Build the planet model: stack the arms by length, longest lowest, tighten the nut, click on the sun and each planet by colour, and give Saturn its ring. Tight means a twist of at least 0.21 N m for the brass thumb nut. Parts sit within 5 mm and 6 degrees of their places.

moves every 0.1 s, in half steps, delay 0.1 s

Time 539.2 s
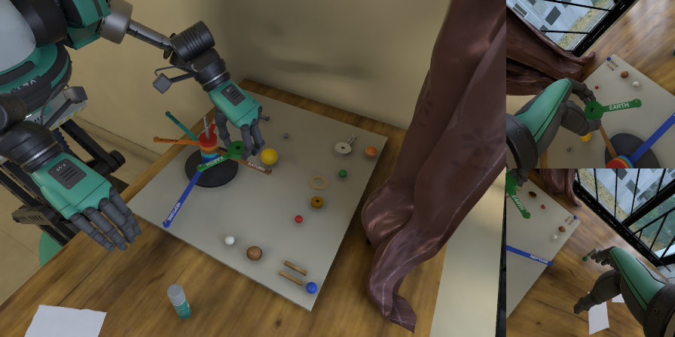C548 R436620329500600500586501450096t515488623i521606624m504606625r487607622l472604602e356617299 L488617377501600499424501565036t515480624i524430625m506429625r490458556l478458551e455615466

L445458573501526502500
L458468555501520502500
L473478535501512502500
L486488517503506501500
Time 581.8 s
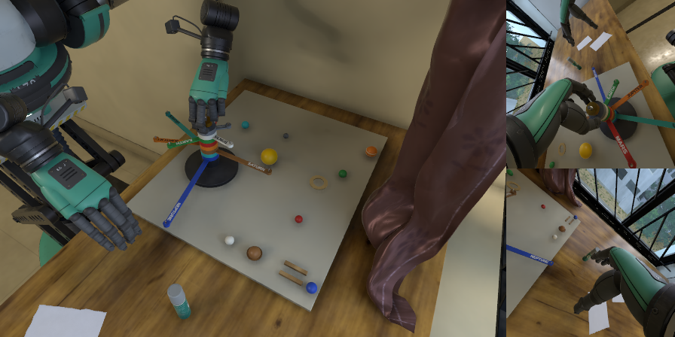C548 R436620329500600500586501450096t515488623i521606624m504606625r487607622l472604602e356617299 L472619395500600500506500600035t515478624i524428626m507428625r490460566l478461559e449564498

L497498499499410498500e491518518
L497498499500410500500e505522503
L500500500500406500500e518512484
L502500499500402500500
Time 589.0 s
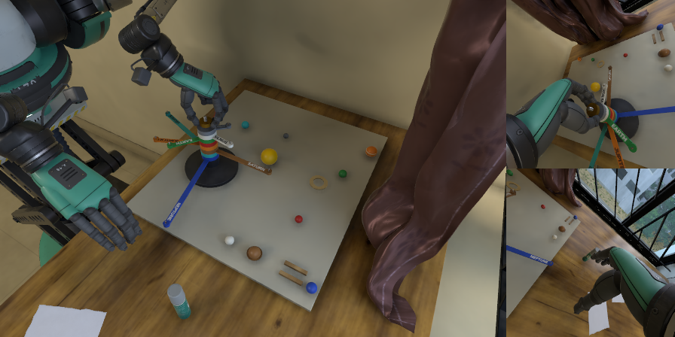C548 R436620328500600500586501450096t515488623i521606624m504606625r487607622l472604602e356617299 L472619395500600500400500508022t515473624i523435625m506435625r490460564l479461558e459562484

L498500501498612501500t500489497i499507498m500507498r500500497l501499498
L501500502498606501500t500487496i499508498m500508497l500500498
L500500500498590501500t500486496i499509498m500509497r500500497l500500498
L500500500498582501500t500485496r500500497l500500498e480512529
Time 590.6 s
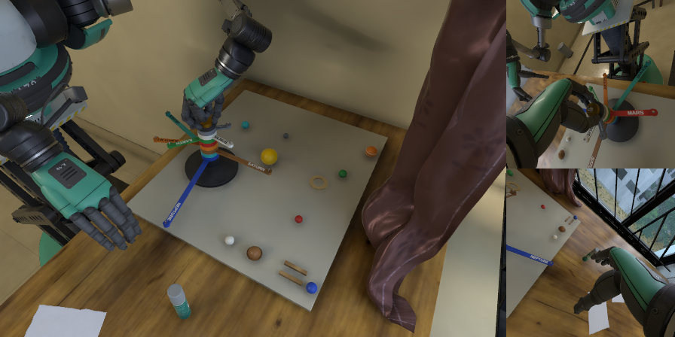C548 R436620329500600500586500450096t515488623i521606624m504606625r487607622l472604602e356617299 L472619395500600499599500512021t516472624i524436625m506436625r490457556l478458551e465567468

L500500500502590499500e510492432
L500500500502602499500
L499498498501610497500e498458434
L499498498501612497500t498486496i499507498m500508497e492446442
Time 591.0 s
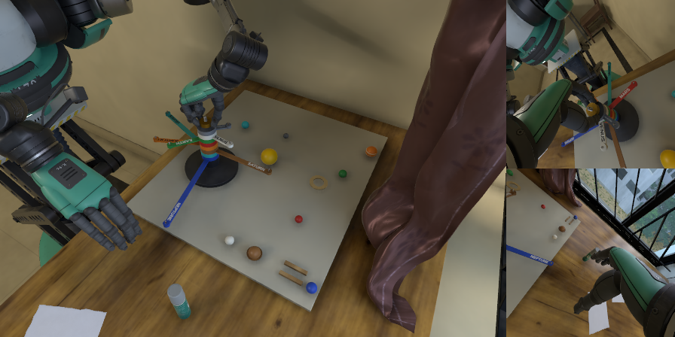C548 R436620329500600500586501450096t515488623i521606624m504606625r487607622l472604602e357618299 L472619395499600498584500446021t516472624i524436625m506436625r490457556l478458551e466564455

L500498500503592497500t499494499i500503499m500503499e490454461
L500498500504564499500t500501500i499500500m500499500
L500498500502524499500t500501500i500499500
L500500500501488497500t500501500i500499500m500499500
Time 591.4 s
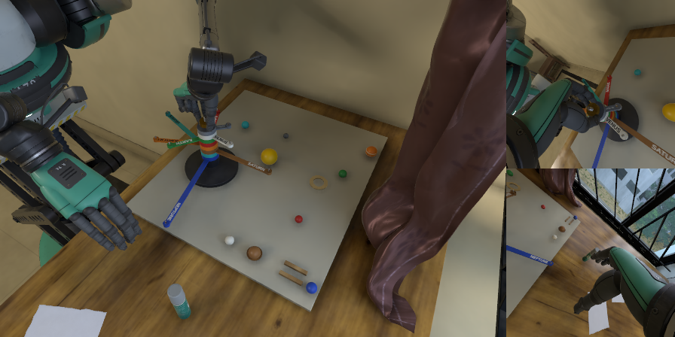C548 R436620329500600500586500450096t515488623i521606624m504606625r487607622l472604602e356617299 L472619394499600499542500409024t516474624i523435626m506435626r490457556l478458551e465559449

L500500500501446497500t499502500i500498500m500498500e502506512
L500498500501412497500t499504500i500496500m500496500
L501498502500394500500t499504500i500493500m500494500r500502504l500501504e502510541
L501498502500388500500r500501503l500501503
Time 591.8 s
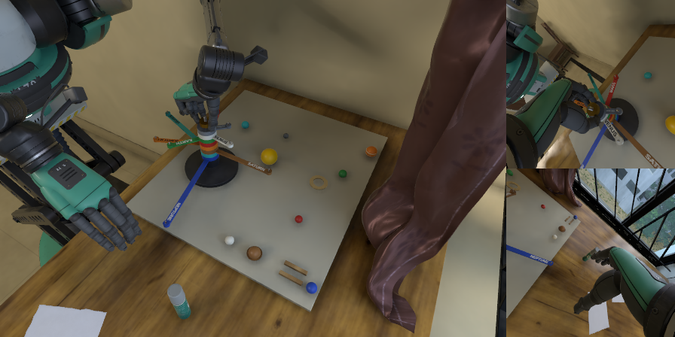C548 R436620328500600500586501450096t515488623i521606624m504606625r487607622l472604602e357618299 L472619394501600500577499437030t515477624i524431626m506431626r490457556l478458551e466560454

L499498503500388500500i500498500m500498500r500502507l501502506e493500571
L499500503500388500500r500501504l501500503
L501500502499388498500r500500504l500500503e480500592
L501500502499388498500r500500502l500500502
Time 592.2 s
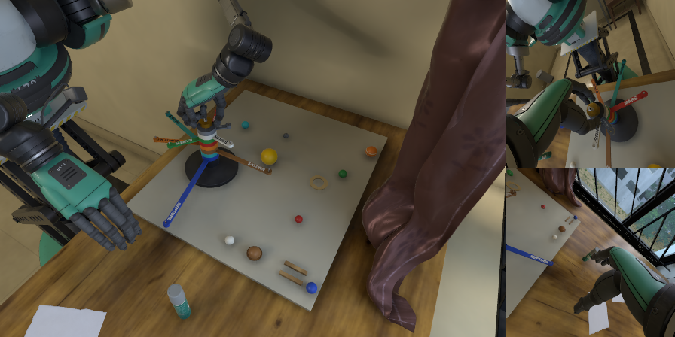C548 R436620329500600500586501450096t515488623i521606624m504606625r487607622l472604602e356617299 L472619394500600500599500513036t515478624i524428626m506428626r490459562l478460557e463561470

L498498501497388499500r500500502
L498500501497388499500e456510595
L499500503499390498500r500501501l501500501
L498500501499394498500r500501501
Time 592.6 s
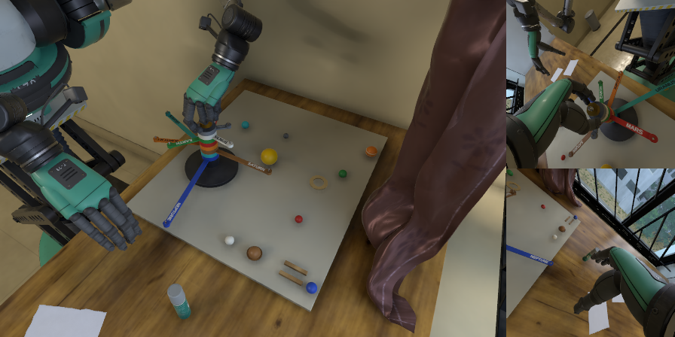C548 R436620329500600500586501450096t515488623i521606624m504606625r487607622l472604602e356618299 L472619395500600501558499581036t515479624i524428626m506428626r490459565l478460558e455563490

L497498499497398499500r500501501e456504562
L497498499497406499500r500500501l500501501
L497498499498410501500e478516532
L498500501500410500500e491526519
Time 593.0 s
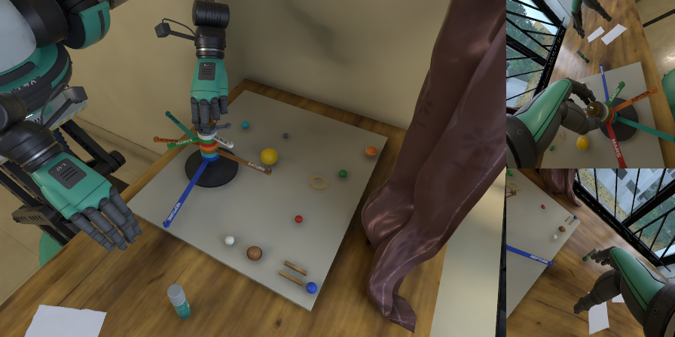C548 R436620329500600500586501450096t515488623i521606624m504606625r487607622l472604602e357618299 L472619395501600500498500600036t515479624i524428626m506428626r490460566l479461559e449563498

L500500500500410500500e505522503
L502498499500406500500
L502498499502402499500
L499498498501398497500
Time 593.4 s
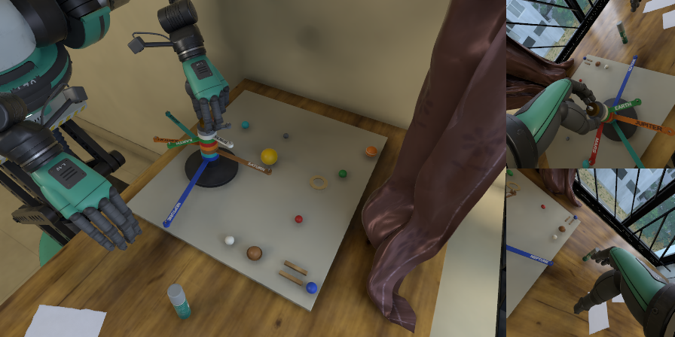C548 R436620329500600500586501450096t515488623i521606624m504606625r487607622l472604602e356617299 L472619395499600500431500572036t515479624i524428626m506428626r490460566l479461560e451566497

L499500498502392499500
L500500500502402499500t500495500i500506500m500506500
L502498499502428499500e530470422
L500500500502458499500t500495500i500507500m500506500
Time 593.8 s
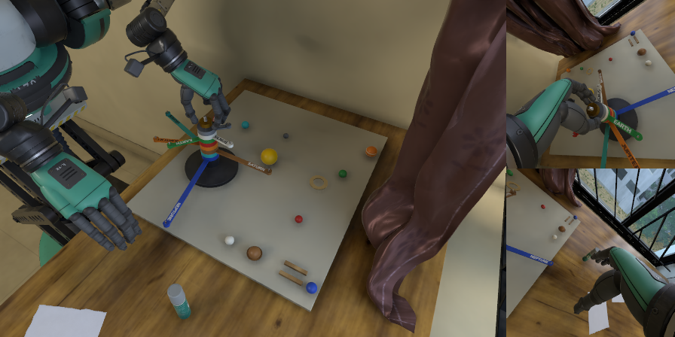C548 R436620328500600500586501450096t515488623i521606624m504606625r487607622l472604602e356617299 L472619395500600499400500510030t515476624i524431626m506431626r490460566l479461560e459559480

L499500503502482499500t500496500i500507500m500506500
L499500503t500501500i500507500m500502500
Lt500495499i499504499m500503498r500500499l500500499
Lt501487497i498506497m500506497r500500497l501500498
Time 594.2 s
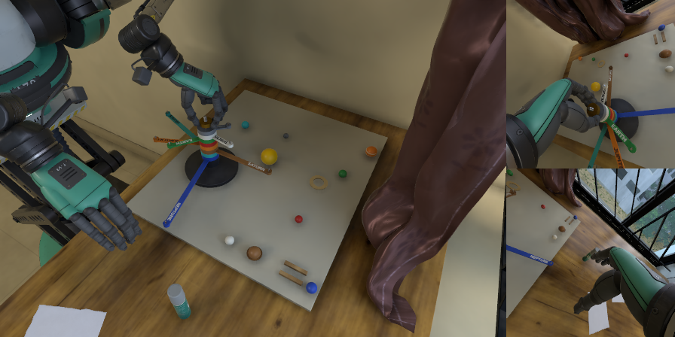C548 R436620329500600500586501450096t515488623i521606624m504606625r487607622l472604602e356617299 L472619395501600499400501497024t515475625i525436627m506435626r490460566l479461560e460558478

L498500501500522500500t501481494i498508496m500508496l501500497
L498500501500564500500t501485496m500506498r500500497
L498500501501596502500i499508498r500500497l501500497
L499500503500610500500m500507498r500500497e449540593
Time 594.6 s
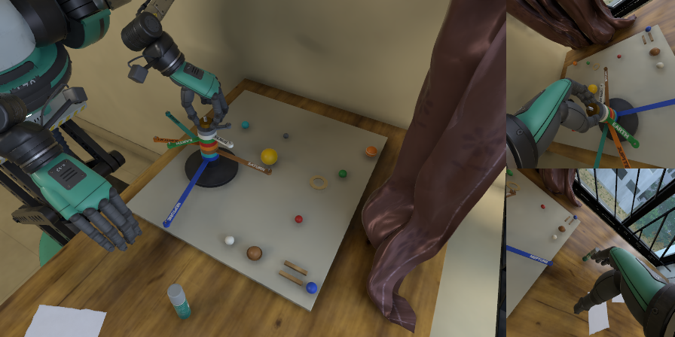C548 R436620328500600500586501450096t515488623i521606624m504606625r487607622l472604602e356617299 L472620395500600500403500526022t515472624i524435625m506435625r490460563l479461557e456562489

L498500501498606501500t501484495i498509497m500508497r500500497l501500498
L498498501497592499500i498510497r500500497l500500498
L500500500498584501500t500485496l500500498
L500500500498586501500r500499498l500499498
